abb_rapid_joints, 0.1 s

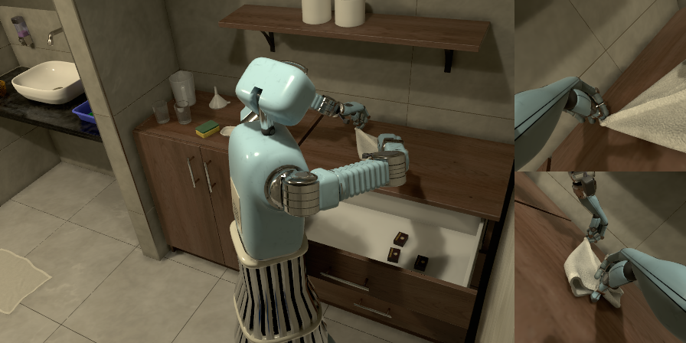R joints 87 3 -97 51 98 -10 -4, 559 304 189, 6 13 -99, 42 90 14, 35, tips 16 63 127, 25 115 127, 7 115 127, -11 116 122, -28 119 106. L joints 47 88 -75 87 19 -26 95, 570 534 197, 9 4 -99, -92 -38 -10, 0, tips 14 -85 124, 24 -89 127, 6 -96 129, -11 -90 122, -27 -93 106. Torso joints 410. Camera -218 -1079 1314, 16 79 -60, 96 -27 -11
T_ROB_R: MoveAbsJ [86.6,3.4,-96.6,50.7,98.4,-10.0,-4.1], vmax, fine, tool0;
T_ROB_R: g_MoveTo 35.4;
T_ROB_R: Set_thumb [15.9,63.3,127.1];
T_ROB_R: Set_index [25.1,115.1,127.2];
T_ROB_R: Set_middle [6.9,115.3,127.1];
T_ROB_R: Set_ring [-11.5,115.8,122.4];
T_ROB_R: Set_little [-27.7,118.9,106.1];
T_ROB_L: MoveAbsJ [47.3,88.1,-74.9,87.3,18.9,-26.1,94.8], vmax, fine, tool0;
T_ROB_L: g_MoveTo 0.0;
T_ROB_L: Set_thumb [14.3,-85.4,124.1];
T_ROB_L: Set_index [23.6,-89.3,127.5];
T_ROB_L: Set_middle [5.9,-96.3,129.5];
T_ROB_L: Set_ring [-11.1,-90.0,122.4];
T_ROB_L: Set_little [-27.3,-92.6,106.1];
Set_torso [410.4];

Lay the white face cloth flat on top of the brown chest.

T_ROB_R: MoveAbsJ [86.4,3.1,-96.3,50.2,98.5,-10.1,-4.5], vmax, fine, tool0;
T_ROB_R: Set_thumb [16.2,62.6,127.2];
T_ROB_R: Set_index [25.7,116.0,127.4];
T_ROB_R: Set_middle [6.9,115.0,127.5];
T_ROB_R: Set_ring [-11.4,116.0,122.4];
T_ROB_R: Set_little [-28.0,118.5,106.0];
T_ROB_L: Set_thumb [18.3,-102.0,116.1];
T_ROB_L: Set_index [22.3,-79.5,122.8];
T_ROB_L: Set_middle [5.5,-83.7,124.0];
T_ROB_L: Set_ring [-11.1,-89.9,122.4];
T_ROB_L: Set_little [-27.3,-93.3,106.0];
